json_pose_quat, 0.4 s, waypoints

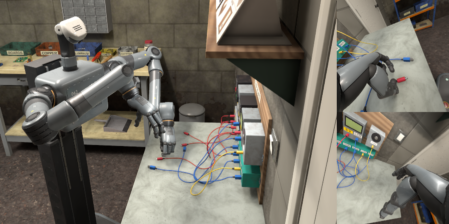R 502 -49 341, 0 0 -100, 100 0 0, 96, tips 17 -13 122, 29 106 123, 6 107 125, -18 107 121. L 386 206 38, -16 -14 -98, -77 64 4, 9, tips 17 -29 107, 26 -64 109, 6 -44 75, -13 -40 67. Base. Camera 1227 -996 1002, -50 74 -45, 84 54 -3
{"right": {"position": [0.502, -0.049, 0.341], "rotation": [0.000, 0.707, 0.707, 0.000], "gripper": 0.096, "thumb": [0.017, -0.013, 0.122], "index": [0.029, 0.106, 0.123], "middle": [0.006, 0.107, 0.125], "ring": [-0.018, 0.107, 0.121]}, "left": {"position": [0.386, 0.206, 0.038], "rotation": [0.104, 0.423, -0.900, 0.029], "gripper": 0.009, "thumb": [0.017, -0.029, 0.107], "index": [0.026, -0.064, 0.109], "middle": [0.006, -0.044, 0.075], "ring": [-0.013, -0.040, 0.067]}, "base": [0.000, 0.000, 0.000]}

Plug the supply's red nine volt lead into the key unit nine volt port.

{"left": {"position": [0.381, 0.202, -0.006], "rotation": [0.107, 0.416, -0.902, 0.026], "thumb": [0.017, -0.028, 0.108], "index": [0.025, -0.064, 0.109], "middle": [0.006, -0.043, 0.074], "ring": [-0.013, -0.041, 0.066]}, "base": [0.000, 0.000, -0.001]}
